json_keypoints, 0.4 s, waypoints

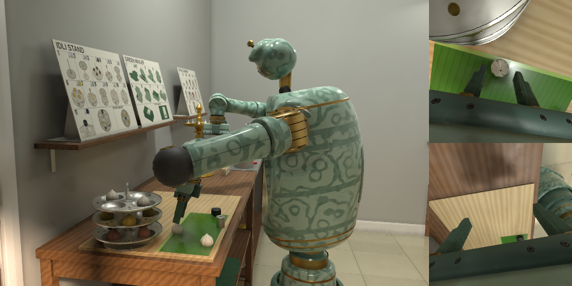R 384 -331 193, 0 17 -99, -100 -7 -1, 110. L 402 148 67, 26 2 -97, 7 -100 0, 48. Base. Camera 73 1203 448, 20 -97 -14, -98 -20 1
{"right": {"points": [383.8, -351.6, 311.6, 448.3, -326.1, 194.1, 318.9, -335.8, 192.7]}, "left": {"points": [371.0, 145.9, 183.3, 404.0, 114.4, 67.2, 399.5, 181.9, 67.4]}, "base": [0.0, 0.0, 0.000]}

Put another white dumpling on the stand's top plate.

{"right": {"points": [383.9, -351.6, 311.6, 448.4, -326.2, 194.1, 319.0, -335.8, 192.7]}, "left": {"points": [376.0, 145.7, 157.7, 409.0, 114.2, 41.7, 404.4, 181.7, 41.8]}}
